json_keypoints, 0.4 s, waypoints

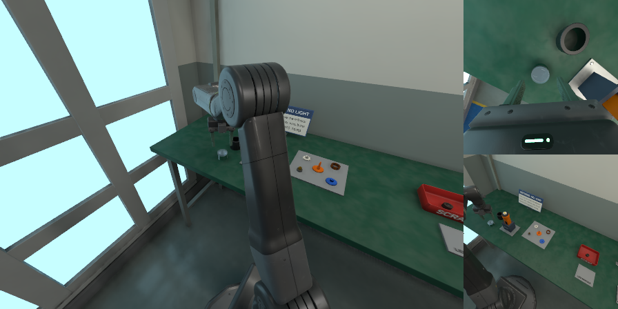R 434 435 80, 0 0 -100, 63 -77 0, 66. Base. Camera -96 49 512, 67 43 -60, 54 -84 0
{"arm": {"points": [434.9, 435.3, 200.5, 407.2, 468.1, 80.5, 461.7, 401.6, 80.5]}, "base": [0.0, 0.0, 0.000]}

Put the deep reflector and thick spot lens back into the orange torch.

{"arm": {"points": [433.0, 434.8, 136.3, 405.0, 467.1, 16.2, 461.7, 402.5, 16.3]}}
